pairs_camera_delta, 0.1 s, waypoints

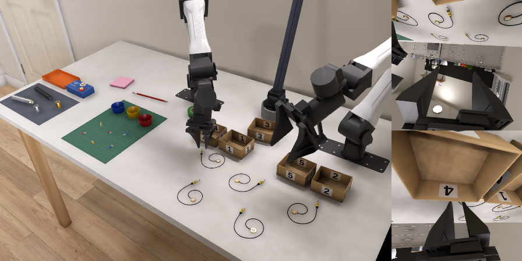R 23 46 1185, -7 97 22, 97 12 -23, 22. L 225 53 963, -79 61 3, 38 53 -76, 75. Camera 773, -7 -80 -60

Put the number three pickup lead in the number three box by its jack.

R: position x=-1 y=+8 z=+5 | L: position x=+0 y=+0 z=+0 rotation rx=+0.0 ry=+0.8 rz=+0.1
